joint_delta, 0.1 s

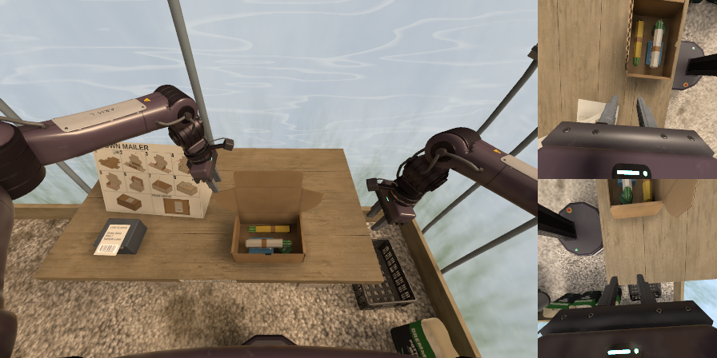R joints 64 65 -72 98 -81 -2 30, 455 -307 1051, 0 18 -98, 100 0 0, 33. L joints 92 33 -103 74 -72 12 43, 572 164 1077, 0 -17 -99, -100 0 0, 33. Torso joints 909. Base. Head 0 49. Camera 132 -2 1616, 65 0 -76, 0 -100 0

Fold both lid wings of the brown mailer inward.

R621401376436518527551500
